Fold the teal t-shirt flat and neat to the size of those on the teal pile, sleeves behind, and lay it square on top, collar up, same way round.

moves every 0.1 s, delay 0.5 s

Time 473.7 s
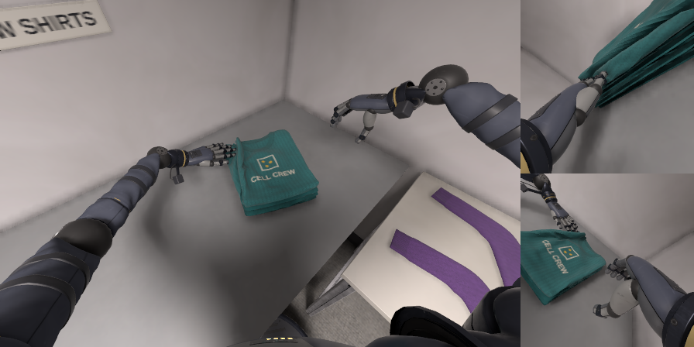C548 R562588372488598512431483570069t515505624i521589626m504589625r487589622l473590609e628560285 L454647387528592526419537454029t556396574i527358599m505347602r483355597l460376584e411597289 E491549

Li501498497
Li500499501
Li500500501m499500500
Li500503504
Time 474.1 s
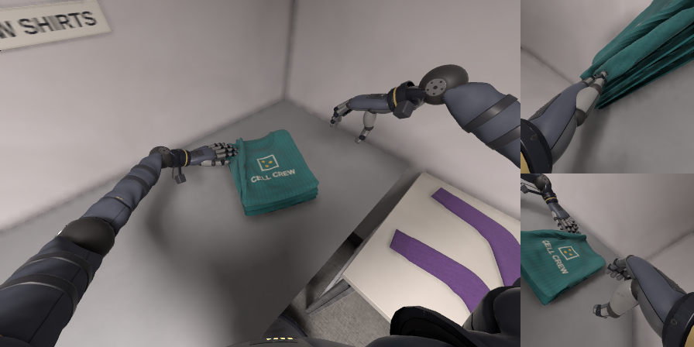C548 R562588372488598512431483570069t515505624i521589626m504589625r487589622l473590609e628560285 L455647387528592526419538454030t556396574i526357597m505347602r483355597l460377585e412596290 E491549

hold
hold
Li500501502
hold
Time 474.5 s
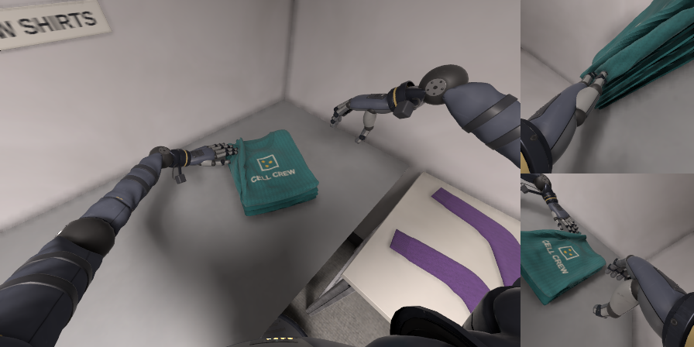C548 R562588372488598512431483570069t515505624i521589626m504589625r487589622l473590609e628560285 L455647387528592526419537454031t556396574i527354593m505347602r483355597l460377585e412597290 E491549

R499500500
R495500501499499499500 Lm501500500
R489501503499498499500t500501500r500499500l500501500 L500500500
R482502506500497500500t500505500i500498500m500499500 Li500501501
R477503507500496500500t500502500m500498500r500498500l500499500
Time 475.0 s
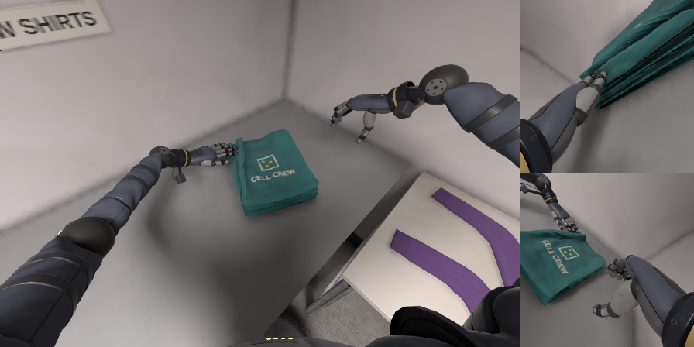C548 R562588372488598512431482570069t515505624i521589626m504589625r487589622l473590609e628560285 L455647387528592526419537454030t556396574i527356596m504347602r483355597l460377585e412596290 E491549

R471504508500495500500t500505500i500498500l500499500 Li499501501
R467505510500494500500t500501500i500498500m500498500r500498500l500498500
R466506510500494499500t500504500
R466506510500494499500t500499500i500498500m500498500r500498500l500499500
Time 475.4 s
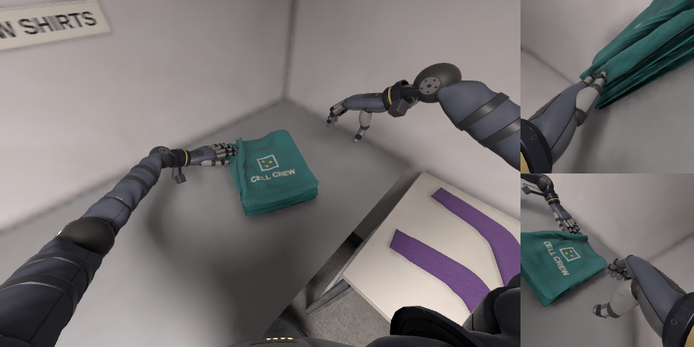C548 R559588373488599511429484569069t515505624i521589626m504589625r487589622l473590609e627561287 L455647387528592526419537454030t556396574i527356597m504346602r483355597l460377585e412596290 E491549

R467506510500494500500t500504500e480502522
R469506509500494500500t499500500i500498500m500498500r500498500l500498500e480502520
R470506509500494500500t500504500
R470507509500494500500t500500499i500498500m500498500r500498500l500498500 Li501500500
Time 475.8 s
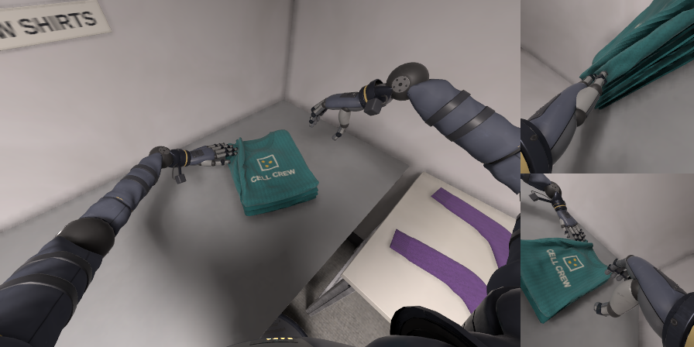C548 R546590376487599510424484562062t515509624i521586626m504587625r487587622l473588609e620564296 L455647387528592526419537454030t556396574i526357597m505346602r483355597l460377585e412596290 E491549

R471507509500494500500t500504500r500498500
R472507509500494500500t500499500i500498500m500497500r500497500l500498500
R474508508500494499500t500504500i500498500m500499500
R475508508500494499500t500500501i500498500m500497500r500498500l500498500
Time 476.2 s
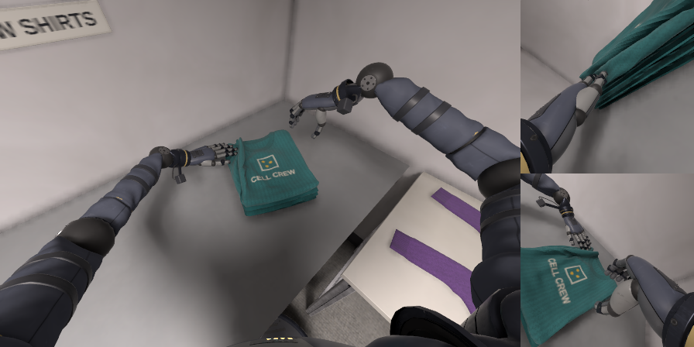C548 R533592380487599509419485556058t515511625i521585626m504585625r487586622l473587609e611566306 L455647387528592526419537454030t556396574i526357597m505346602r483355597l460377585e412597290 E491549

R475508508500493500500t500504500i500498500m500499500
R476508508500493500500t500501500i500498500m500497500r500498500l500498500
R478508508500494500500t500505499i500497499m500499499
R479508508500494500500t500499500i500498500m500498500r500498500l500498500
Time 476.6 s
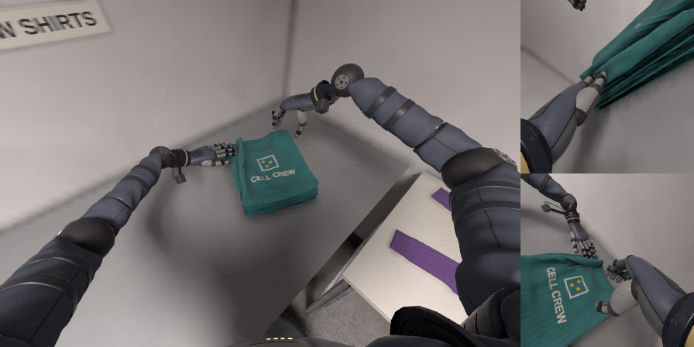C548 R520596384487599507414485548054t515513624i521583626m504583625r487583622l473585609e600568314 L455647387528592526419537454030t556396574i527357597m505346602r483355597l460377585e412597290 E491549

R479508507500495500500t500499500
R480508507500495500500t500499500m500501500r500498500
R482509507501495499500i500499500m500499500l500499500
R483510507501496499500l500499500
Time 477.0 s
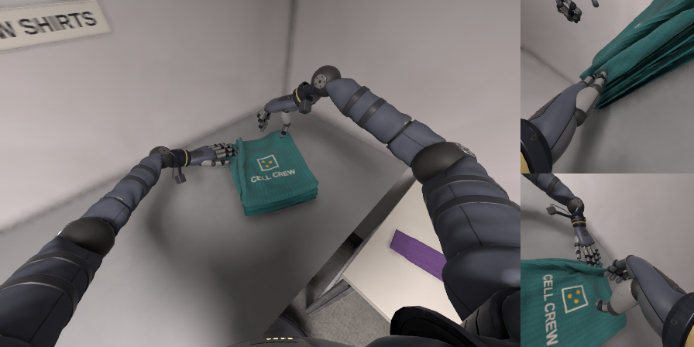C548 R508600387487599504408486538049t515516624i521580626m504580625r487581622l473582609e589570320 L455647387528592526419537454030t556396574i527357597m505346602r483355597l460377585e412597290 E491549

R483511507500497500500t500505500i500497500m500498500
R483511507500497500500t500501500i500499500m500498500r500499500l500499500
R484511507500497500500t500504500i500498500
R485511506500497500500t500499500m501500500r500498500l500499500
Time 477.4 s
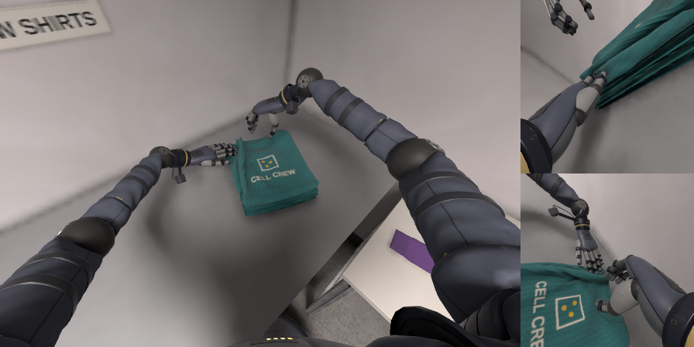C548 R499603390487599503406487531048t515516624i521578626m504579625r487579622l473581609e578571323 L455647387528592526419537454030t556396574i527357597m505346602r483355597l460377585e412597290 E491549

R486512505500497499500m500499500r500499500l500499500 Li499500500
R488512505501497499500t500499500r500499500l500499500
R490511505501497500500
R492509505500497500500m500499500
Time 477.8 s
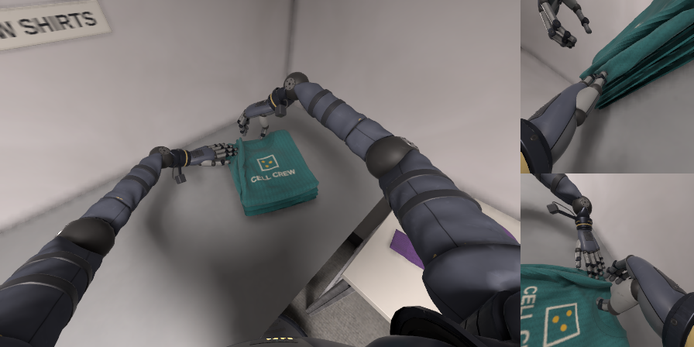C548 R491609394487599502404487525043t515519624i521576625m504577625r487578622l473580609e568572326 L455647387528592526419537454030t556396574i527357597m505346602r483355597l460377585e412597290 E491549

R494506503
R496504501
R499503501 Li501500501
hold
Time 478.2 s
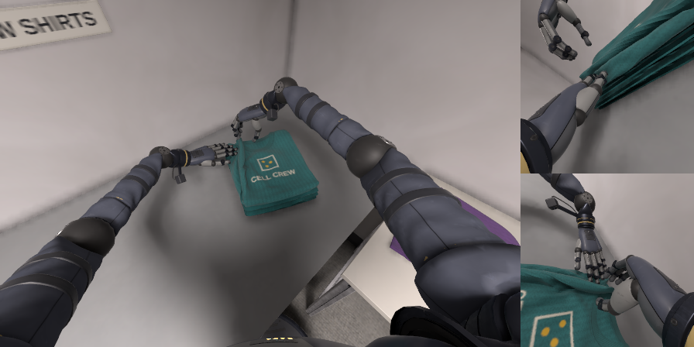C548 R485614396488599502403488520042t515518624i521575625m504576625r487577622l473579609e558572327 L455647387528592526419537454030t556396574i526357597m505346602r483355597l460377585e412597290 E491549

R500499500500499500500
hold
hold
R500502500t500501500i500499500l500499500 Li500500499
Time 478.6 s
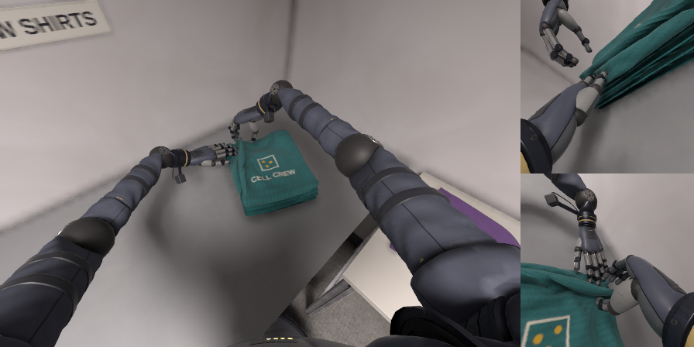C548 R483616397488599501402488518042t515518624i521575625m504576625r487576622l473579609e551571327 L455647387528592526419537454030t556396574i526357597m505346602r483355597l460377585e413597290 E491549

R499504501r500499500
R499506501m500499500 L500501500
R499508501m500499500l500499500 Li500500499
R498511501501501500500 L500502500
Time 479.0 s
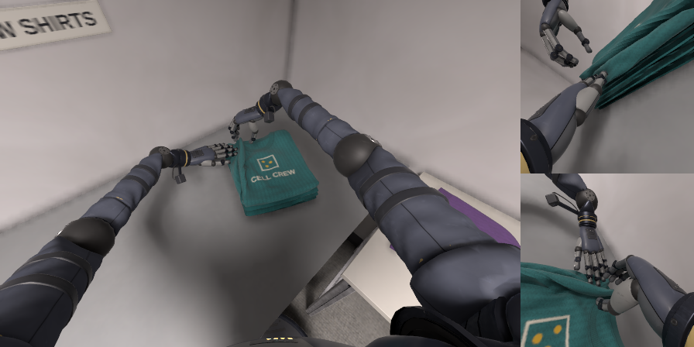C548 R483617397488599501402488517042t515518624i521575625m504576625r487576622l473579609e550571327 L455647387528592526419537454030t556396574i527356597m505346602r483355597l460377585e412597290 E491549

R497512501i500499500r500499500l500499500 Li500499498
R498512501t500505500i500497500m500499500 L500502500
R498512501t500500501i500499500m500501500l500499500 L500502500i500495492
R498511501t500504500i500497500m500498500 L500502500i500498496
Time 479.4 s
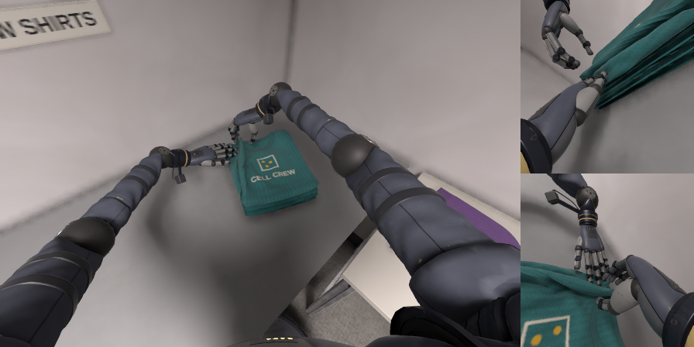C548 R482618397488599501402488517041t515519624i521575625m504575625r487576622l472578609e549571326 L455647387528592526419538454029t556396574i527358599m505346602r483355597l460377585e412597290 E491549

R498509501t500499500i500501500m500499500 L500502500i500498495m499501500
R499506501 Li501498494
R499504501 L500501500i501496491
Rt500499500 Lm500501501
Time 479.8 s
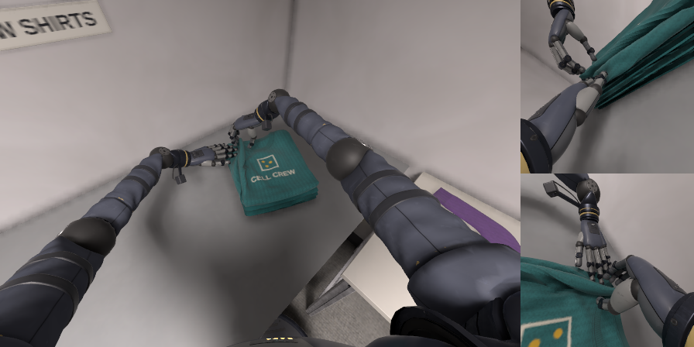C548 R481624398488599502402488518037t515521624i521573625m504574625r487575622l472577609e546573326 L455647387529592526419538454029t556396574i527359600m505346602r483355597l460377585e413597290 E491549

Li501499497m500501502
R501500500 Li500501504
Rt500503500i500498500r500495500l500496500 Li500502506
Rt501514497i500493498m500497499 Li500502506m500502503
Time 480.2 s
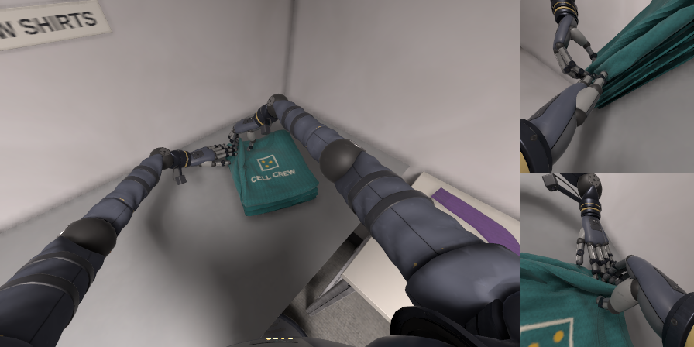C548 R481627398488599502402488518037t515521625i521573625m504573625r487575622l472576609e543574325 L455648387529592526419538454030t556396574i526356595m504346601r483355597l460377585e413597290 E491549

Rt500504500i500498500m500499500 Li500503505
Rt501514497i500493499m500495499r500496500l500496500 Li500503504
Rt499495501i500500501m500498501r500500499l500499500 Li499503503
Rt500502500i500499500m500499500r500497500l500496500 Li499503503
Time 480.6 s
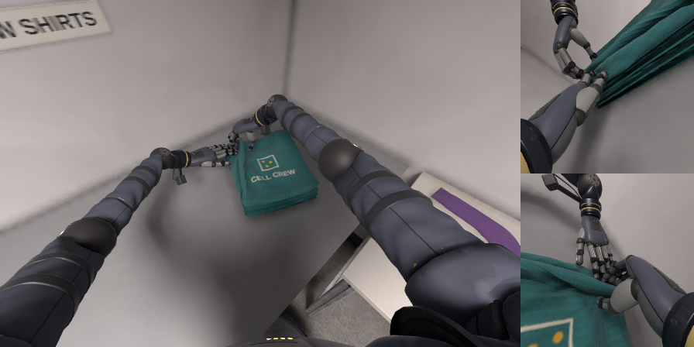C548 R480628399488599502402488518038t515520625i521573625m504573625r487575622l472576609e542573325 L455648387528592526419538454032t556396574i527353590m504346601r483355597l460377585e413597290 E491549

Rt500505499i500497500m500498500r500496500l500496500 Lm501501501
Ri500496499
Rt501514496i500492498m500496499 Li500501501
Rt502517494i500490497m500494498r500498500l500498500
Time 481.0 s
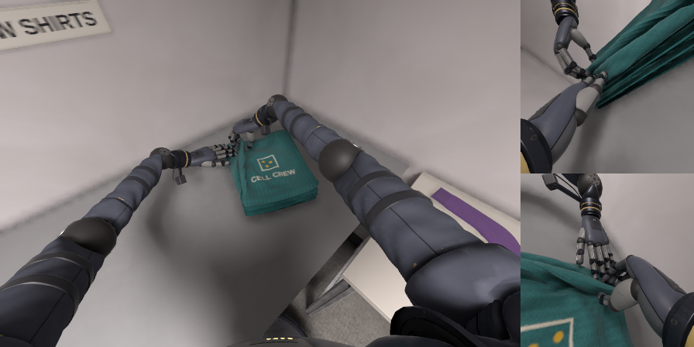C548 R481628399488599502402488518022t516531623i521567625m504570625r487569622l472571609e542573325 L455648387529592526419538454030t556396574i527356596m504347602r483355597l460377585e413597290 E491549

Rt503524489i499486496m500492498r500498500
Rt503523488i499486495m500491497r500497500l500497500
Rt503522488i499485494m500493498r500497500l500497500
Rt503523488i500483494m500493498r500497500l500497500 Lm500501501
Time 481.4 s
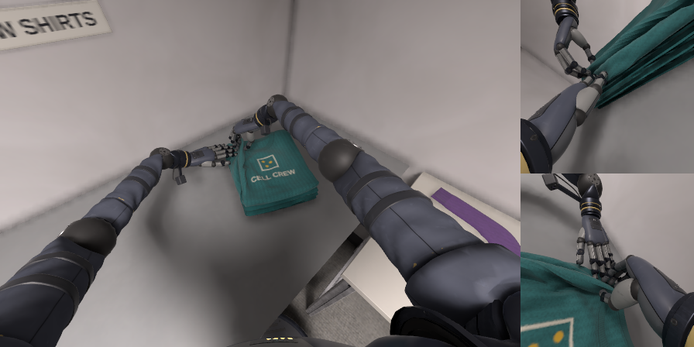C548 R481628399488599502402488518015t516536622i521564624m504568625r487565622l472567609e542573325 L455648387529592526419538454029t556396574i526357597m505347602r483355597l460377585e413597290 E491549

Rt503523487m501493498r500497500l501497500 Li501500501
Rt503524487i499482493m501492498
Ri498480492m501491497r500497500l500497500
Rt503525486m500491497 Lm500502501
Rr500497500 Li500501500
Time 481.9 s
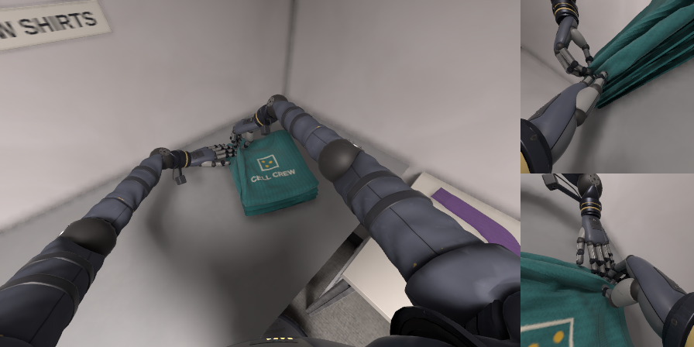C548 R481628399488599502402488518001t516545620i521561624m504562623r487562622l472563609e542573325 L455648387529592526419538454029t556396574i526357597m505347602r483355597l460377585e413597290 E491549

Ri499479492 Li500500499
Rt503526485m500491496l500499500 Li500500499
Li500501499
Li500501499
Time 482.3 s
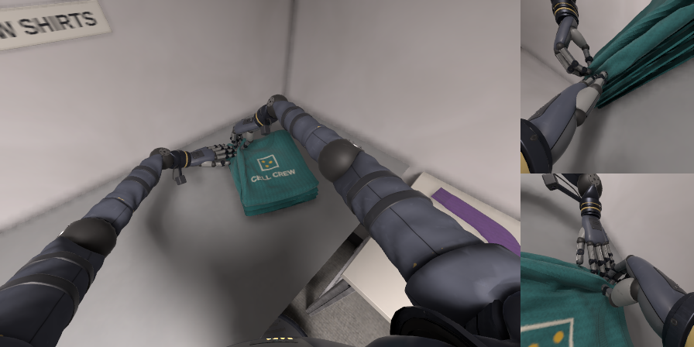C548 R481628399488599502402488518000t517546620i521561624m505561624r487559622l473561609e542573325 L455648387529592526419538454030t556396574i527357597m505346602r483355597l460377585e413597290 E491549

Rm501491497r500498499 Li500500498m500501502
Rt504527485 Li500500497
R499499500i500478491l500499500 Li500499496m499500501
R499498500m500490496 Li501496492
R499496500500501500500t504527484i501477491 Li501496493
R498494499 Li501496495
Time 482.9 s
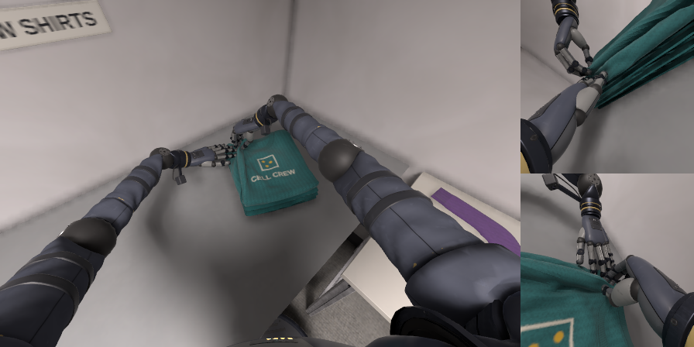C548 R481628399488599502402488518000t516546620i520561625m504560624r487557622l472558609e542573325 L455648387529592526419538454028t556396574i527359600m505348602r483355597l460377585e413597290 E491549

R498492498500501501500t505528484r500498500l501499500 Li501496495m500501501
R497490498500502501500 Li501499500
R497489498e511497501 Li501501502
R496489497500502500500i500476490m501489495 Li500502504
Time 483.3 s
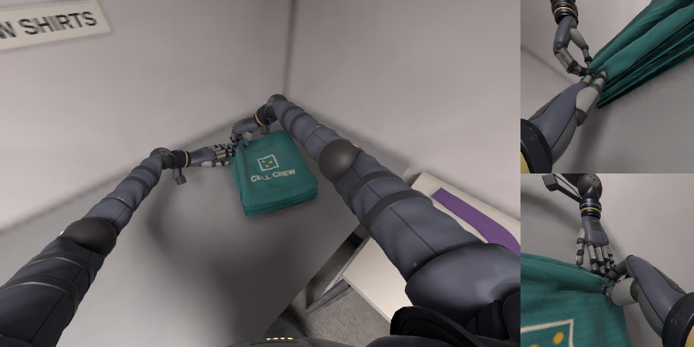C548 R480628398488599502402488518000t516546621i518562625m504560625r487556622l472558609e542573325 L455648387529592526419538454029t556396574i526358597m504347602r483355597l460377585e413597290 E491549

R497489498500502501500 Li500504506
R497489497 Li499502504
R497490498500501501500 Li499502503
R497491498500502500500t504529483 Li499501502
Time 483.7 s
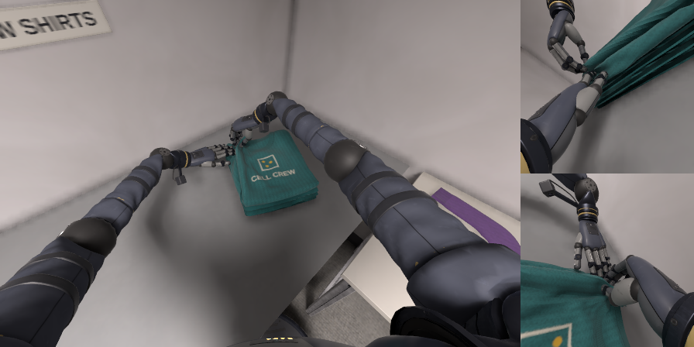C548 R479624398487599503403487520000t516546621i520561625m504560625r487555622l473557609e546574325 L455648387528592526419538454032t556396574i527352590m504346602r483355597l460377585e413597290 E491549

R497493499
R498495499 Li500501502
R499497499l500499500 Lm501501501
hold
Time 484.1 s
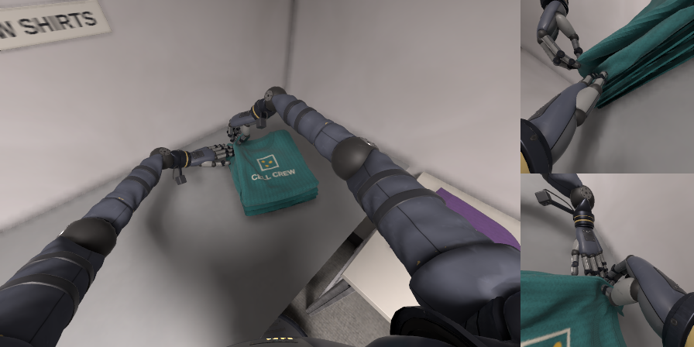C548 R478619397487599503403486522000t516546621i520561626m504559625r487555622l473556609e550573326 L455648387528592526419538454030t556396574i527356595m504347602r483355597l460377585e413597290 E491549

Li500501501
hold
Li500501500
hold
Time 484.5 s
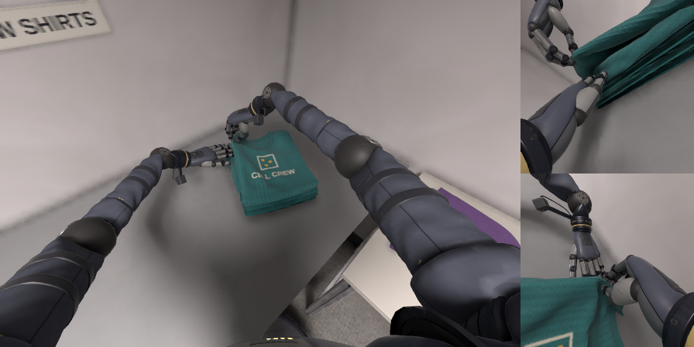C548 R477616396487599503404486524000t516546621i520561626m504559625r487555622l473556609e551572326 L455648387528592526419538454030t556396574i527356596m504347602r483355597l460377585e413597290 E491549

L500500500i500501499
L500498500500499500500e495497499
L500495499
L500492499i500499500m499500500
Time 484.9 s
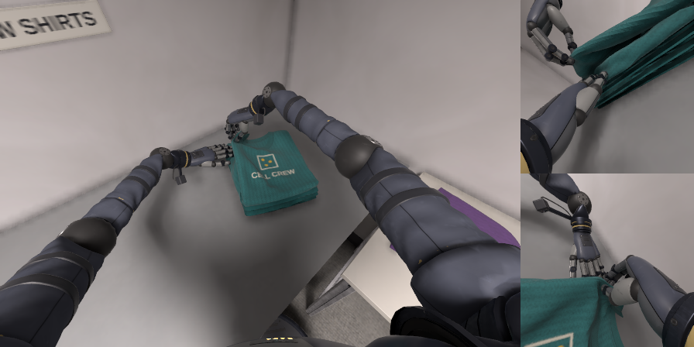C548 R477616396487599503404486524000t516546621i520561626m504559625r487555622l473556609e551572326 L455648387528592526419538454029t556396574i527357597m505347602r483355597l460377585e413597290 E491549

L501491498
L501490497
L502492496
L502494495
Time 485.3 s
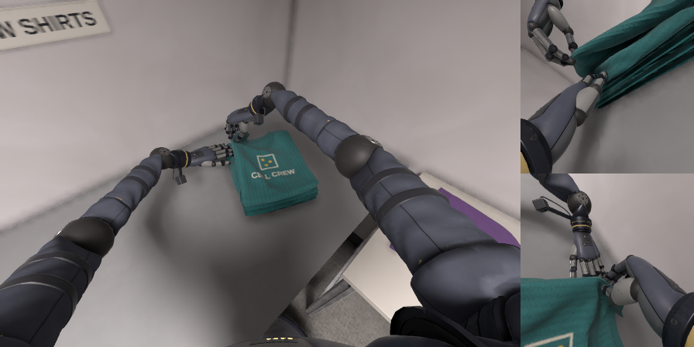C548 R477616396487599503404486524000t516546621i520561626m504559625r487555622l473556609e551572326 L455647387528592526420538454029t556396574i527358596m505347602r483355597l460377585e412596290 E491549

R500499500500501500500 L501497492
L501498489
L502498486
L502498483499500500500
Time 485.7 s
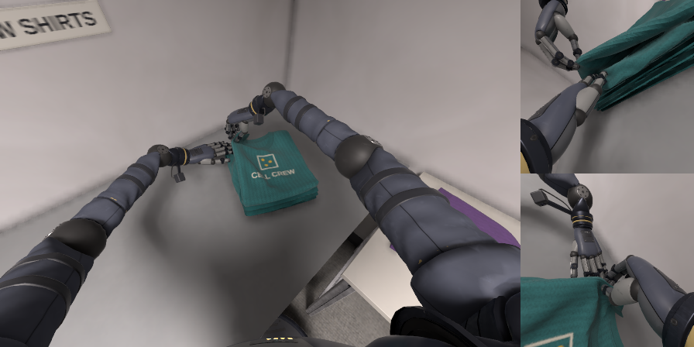C548 R477616396487599503404486524000t516546621i520561626m504559625r487555622l473556609e551572326 L455643386528592526420538454029t556396574i527356596m504347602r483355597l460377585e409596289 E491549

L501499482
L501498484
L501500487500501499500
L501500490
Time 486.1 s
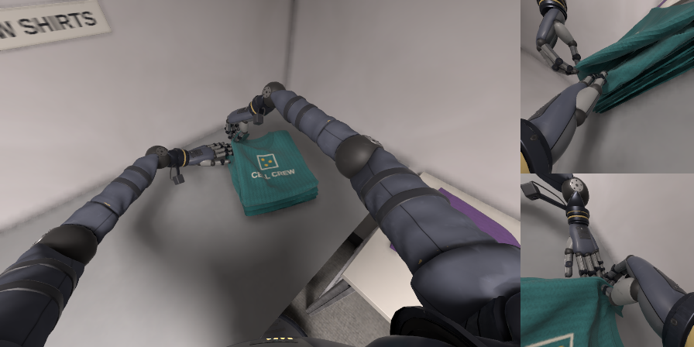C548 R477615396487599503404486525000t516546621i520561626m504559625r487555622l473556609e551572326 L456642382528592526420537454029t556396574i527357596m504347602r483355597l460377585e405596286 E491549

L501500494
R500500500 L500500497499500500500
hold
hold
